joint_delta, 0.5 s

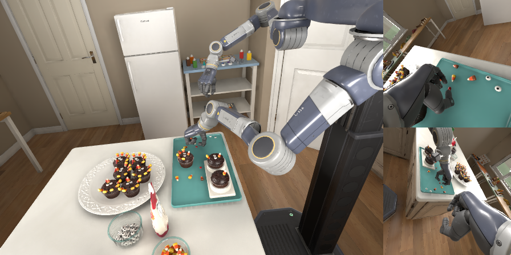R joints 89 100 -114 100 -45 45 110, 390 -349 148, 0 0 -100, 58 82 0, 9, tips 18 30 107, 18 64 108, 6 43 74, -10 41 66, -22 39 60. L joints 3 48 -80 74 21 -58 47, 489 -119 13, 0 -1 -100, -86 50 0, 9, tips 17 -30 107, 18 -64 108, 6 -44 74, -10 -40 66, -22 -39 60. Torso joints 720. Base. Camera 495 651 575, 1 -86 -52, -99 5 -10

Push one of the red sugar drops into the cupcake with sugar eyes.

R500500500500500500500501t500499500i500500501m500500500r500500500l500500500 L503496499495498507497499t500500500i500500500m500500501r500500501l501500501 B500500500
